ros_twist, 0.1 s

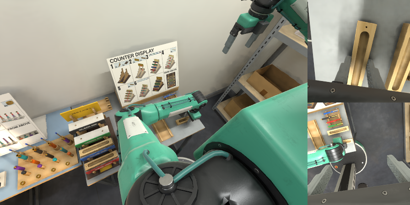R 437 -246 1254, 0 0 -100, 0 -100 0, 110. L 391 -117 803, 0 0 -100, 100 -1 0, 31. Base. Camera 120 272 1580, 49 -25 -83, -39 -92 5

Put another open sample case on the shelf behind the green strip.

right_twist: {linear: {x: 0.000, y: 0.000, z: 0.000}, angular: {x: 0.00, y: 0.00, z: 0.00}}
right_gripper: {position: 0.110}
left_twist: {linear: {x: 0.009, y: 0.030, z: 0.130}, angular: {x: 0.00, y: 0.00, z: 0.00}}
left_gripper: {position: 0.028}
cmd_vel: {linear: {x: 0.000, y: 0.000}, angular: {z: 0.00}}
